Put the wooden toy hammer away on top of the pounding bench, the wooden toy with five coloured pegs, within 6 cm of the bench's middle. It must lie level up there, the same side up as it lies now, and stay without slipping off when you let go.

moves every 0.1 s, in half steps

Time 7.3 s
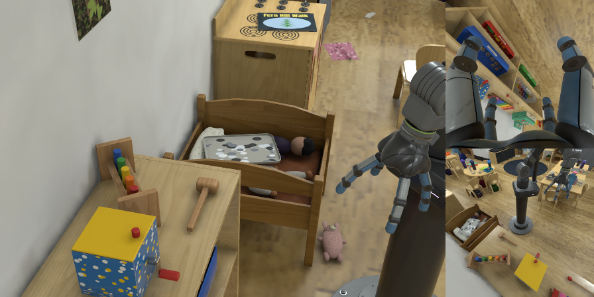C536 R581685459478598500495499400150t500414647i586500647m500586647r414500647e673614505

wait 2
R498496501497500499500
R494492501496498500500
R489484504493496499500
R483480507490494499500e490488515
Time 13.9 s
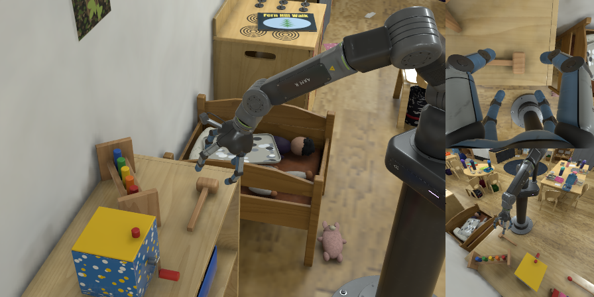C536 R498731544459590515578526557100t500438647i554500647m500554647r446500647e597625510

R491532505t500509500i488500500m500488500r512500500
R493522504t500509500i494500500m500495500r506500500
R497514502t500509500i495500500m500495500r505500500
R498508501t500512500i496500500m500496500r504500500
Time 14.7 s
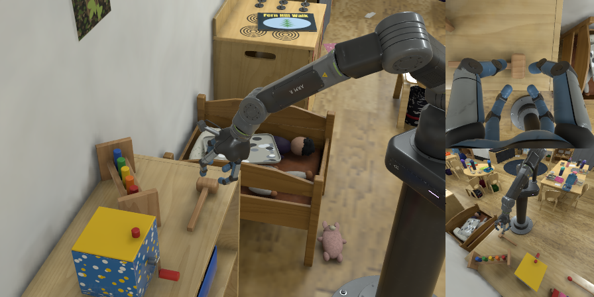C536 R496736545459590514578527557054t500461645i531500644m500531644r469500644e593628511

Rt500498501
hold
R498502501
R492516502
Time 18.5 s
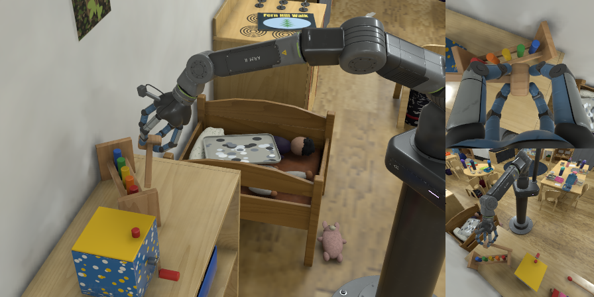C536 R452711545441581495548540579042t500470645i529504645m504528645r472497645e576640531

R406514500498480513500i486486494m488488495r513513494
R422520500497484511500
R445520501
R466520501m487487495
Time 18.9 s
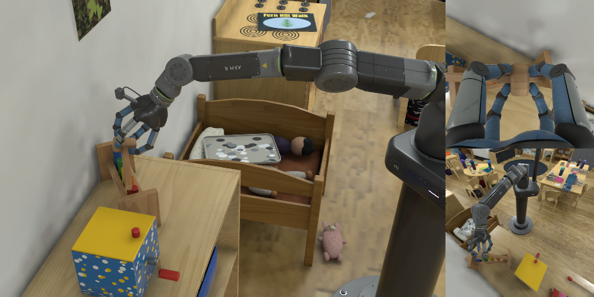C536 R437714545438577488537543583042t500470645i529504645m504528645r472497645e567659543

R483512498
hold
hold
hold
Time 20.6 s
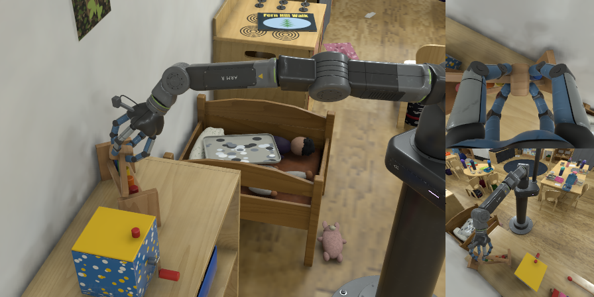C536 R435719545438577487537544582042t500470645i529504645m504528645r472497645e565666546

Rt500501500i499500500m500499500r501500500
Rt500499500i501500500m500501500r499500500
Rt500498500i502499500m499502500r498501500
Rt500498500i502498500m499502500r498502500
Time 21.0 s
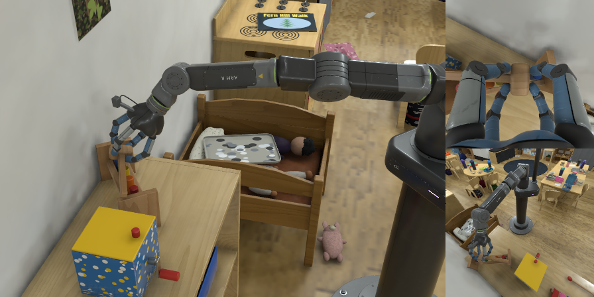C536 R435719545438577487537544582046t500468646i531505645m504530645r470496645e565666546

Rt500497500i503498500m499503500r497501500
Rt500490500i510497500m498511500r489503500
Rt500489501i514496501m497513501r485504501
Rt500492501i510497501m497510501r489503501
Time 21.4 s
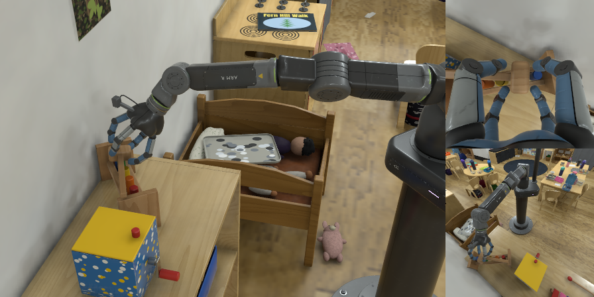C536 R435719545438577487537544582066t500458646i541501646m502540646r459499646e565666546

Rr495501501
Rm499502501
hold
R503490501
R511470503
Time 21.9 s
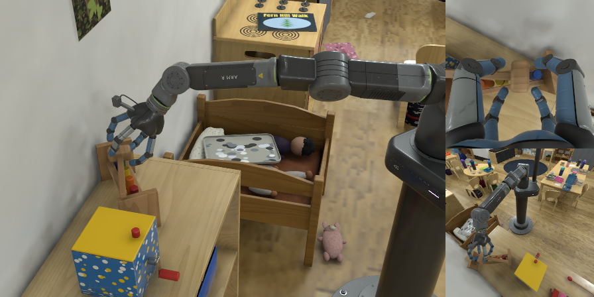C536 R435718545438577487537544582071t500456647i544501646m501544647r456500646e565666545

R523444503
R539420504
R551412506
R561412507e550382474
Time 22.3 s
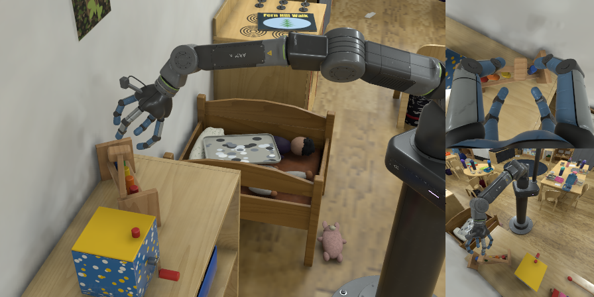C536 R442705546437577487536544582071t500456647i544501646m501544647r456500647e570649540

R558430506
R549450505
R532474500
R517488502
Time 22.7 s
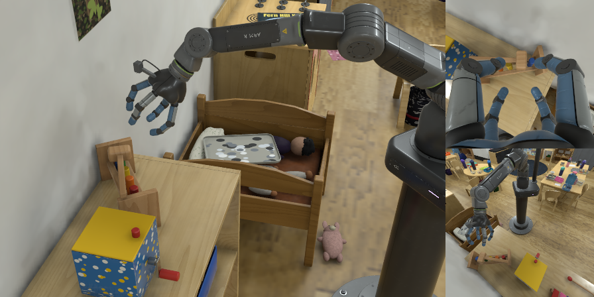C536 R450696547437577487536544582071t500456647i544501646m501544647r456500647e578634537

hold
hold
hold
hold
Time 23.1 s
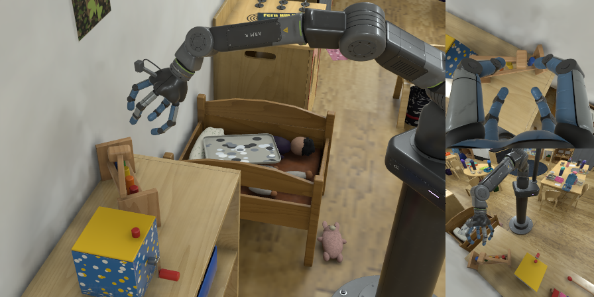C536 R451696547438577487537544582071t500456647i544501646m501544647r456500647e578633537

hold
hold
hold
hold
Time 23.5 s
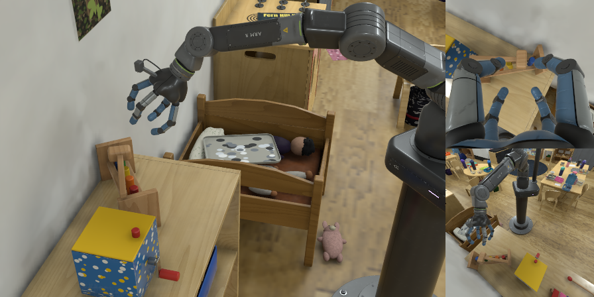C536 R451696547438577487537544582071t500456647i544501646m501544647r456500647e578633537

done
